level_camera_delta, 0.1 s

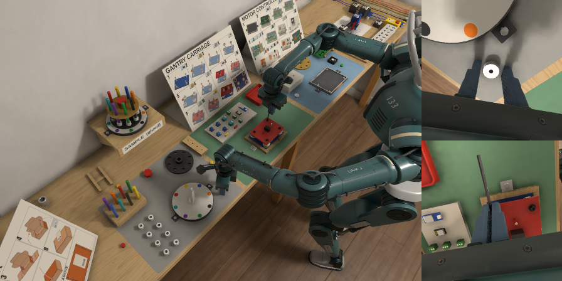R 253 1006 959, 13 98 13, 73 0 -68, 3. L 44 1084 631, -1 100 -1, 17 1 99, 31. Base. Camera 1946, 0 78 62, 100 0 0

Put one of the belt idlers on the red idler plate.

R499503500500500500497 L500502500500500500501 B500500500
